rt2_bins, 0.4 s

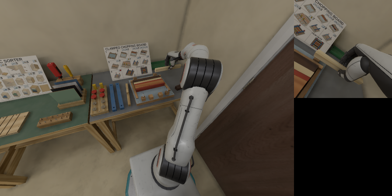R 735 -332 131, 28 -2 -96, 96 -1 28, 16, tips 22 49 176, 34 86 177, 10 86 177, -14 60 80, -31 59 72. Base. Head -19 47. Camera 17 129 595, 65 -22 -73, -33 -94 0

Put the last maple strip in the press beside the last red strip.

0 79 188 120 128 128 128 254 128 128 128 128 128 128 128 128 128 128 128 128 128 128 128 128 128 128 128 128
